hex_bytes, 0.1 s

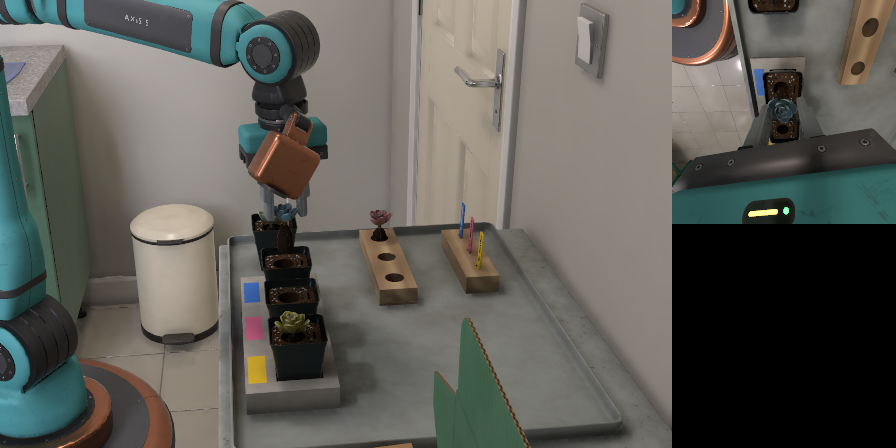R -73 490 1151, 0 100 0, 95 0 32, 35. Camera 651, 0 41 91, 100 1 0

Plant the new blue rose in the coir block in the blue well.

800800800800800800B02
